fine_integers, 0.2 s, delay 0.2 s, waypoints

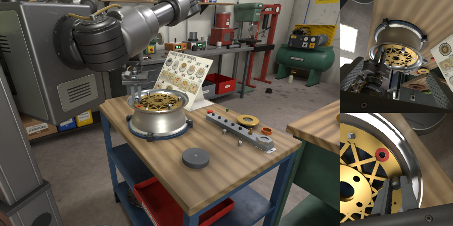R 411 -82 137, 0 0 -100, -53 85 0, 16. L 535 110 307, -21 -60 -77, 94 -33 0, 110. Base. Camera -295 -621 477, 80 42 -43, 46 -89 -1
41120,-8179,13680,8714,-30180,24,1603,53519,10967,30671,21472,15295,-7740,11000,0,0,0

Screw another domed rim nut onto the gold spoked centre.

41156,-8181,13747,8884,-30131,24,2403,53577,10988,30738,21509,15261,-7772,11000,48,1,7
